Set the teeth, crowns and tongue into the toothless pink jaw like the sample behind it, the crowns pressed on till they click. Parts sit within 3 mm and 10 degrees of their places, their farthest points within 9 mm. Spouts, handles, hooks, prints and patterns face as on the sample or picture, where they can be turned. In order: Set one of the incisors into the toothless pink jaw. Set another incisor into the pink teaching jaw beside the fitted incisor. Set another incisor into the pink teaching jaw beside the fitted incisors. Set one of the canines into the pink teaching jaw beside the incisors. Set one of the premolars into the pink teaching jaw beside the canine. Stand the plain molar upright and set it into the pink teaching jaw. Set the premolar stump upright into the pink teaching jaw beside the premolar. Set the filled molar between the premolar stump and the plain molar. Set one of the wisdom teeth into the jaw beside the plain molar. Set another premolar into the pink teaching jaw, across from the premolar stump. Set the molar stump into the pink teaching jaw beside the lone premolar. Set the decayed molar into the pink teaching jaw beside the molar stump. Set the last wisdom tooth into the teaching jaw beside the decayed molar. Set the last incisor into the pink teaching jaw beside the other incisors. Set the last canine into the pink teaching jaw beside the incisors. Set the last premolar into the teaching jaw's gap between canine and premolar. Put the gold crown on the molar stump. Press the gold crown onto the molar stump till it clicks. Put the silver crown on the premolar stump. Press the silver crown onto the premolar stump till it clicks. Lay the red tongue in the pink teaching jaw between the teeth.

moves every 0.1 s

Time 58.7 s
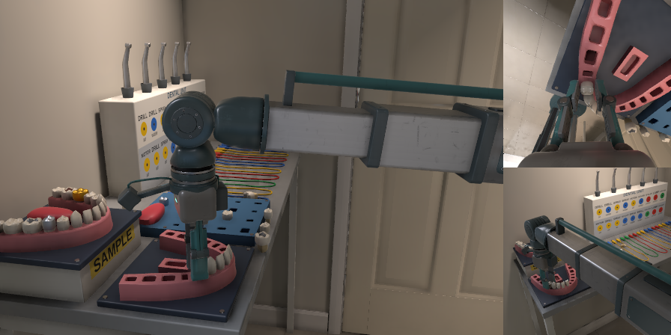C518 R478584392499600500470500595028e503530391

hold
hold
R500493500
R500487501
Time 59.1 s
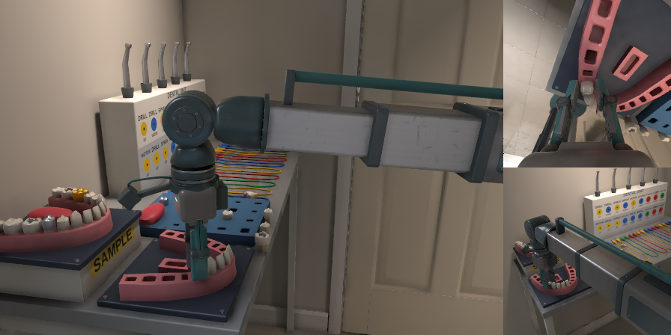C518 R478583392499600500470500595028e503529391

R500478504
R501475510500499500508
R502480524500498499500
R504489539501496498500
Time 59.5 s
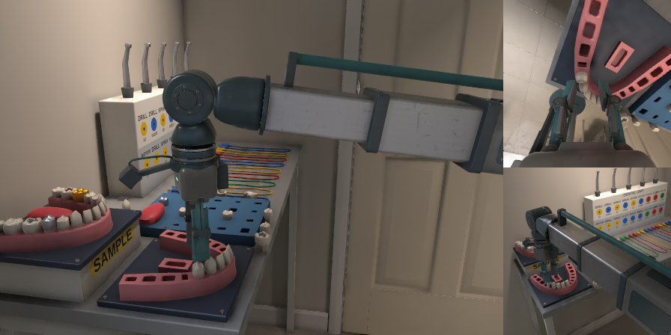C518 R478576396499600500469500595036e503523394

R505498557502493495500
R506502570503491492500
R507503579505489489500
R508503583507487486500
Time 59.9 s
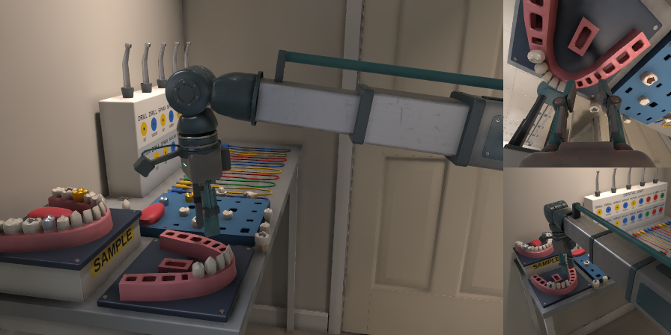C518 R481577417508600504460500592036e501523409

R509503584508486484500
R509503584510486482500
R509503584512486480500
R509503584514487479500
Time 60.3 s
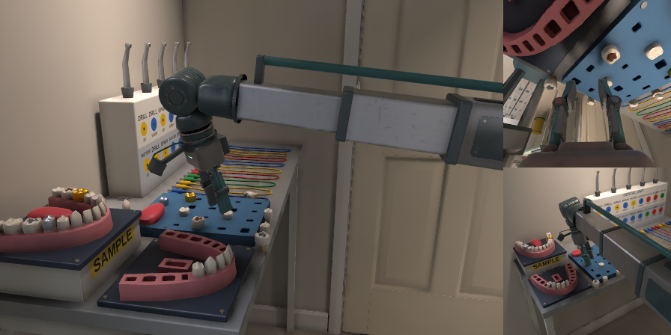C518 R484578444525596516446500584036e495526427

R508502585516487478500
R508503584517487478500
R509504582518487479500
R511508577517488481500
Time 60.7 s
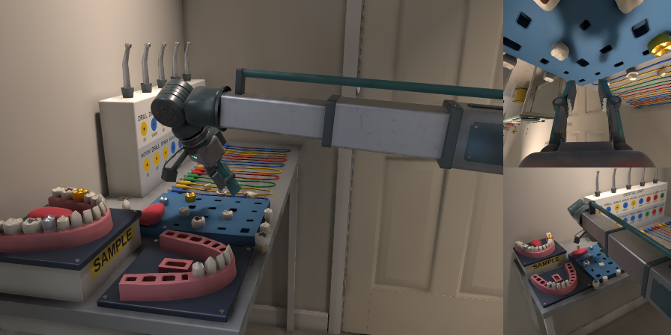C518 R487579470543583536435500576036e487532440

R516516566515490485500
R520524552511493489500
R519525536
R515521522504497497500
